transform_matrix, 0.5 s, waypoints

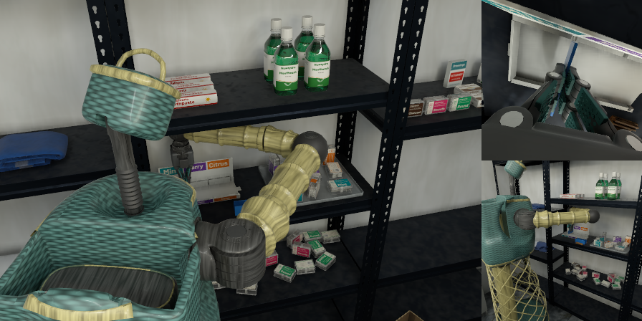R 697 72 76, 1 -1 -100, 36 -93 1, 3. Base. Camera -702 -350 1046, 85 12 -52, 13 -99 -3
matrix: 0.934 0.357 0.007 0.697 0.357 -0.934 -0.005 0.072 0.005 0.008 -1.000 0.076; gripper: 0.003
base: 0.000 0.000 0.000

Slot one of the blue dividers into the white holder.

matrix: 0.934 0.358 0.007 0.705 0.358 -0.934 -0.006 0.073 0.005 0.008 -1.000 0.060; gripper: 0.000
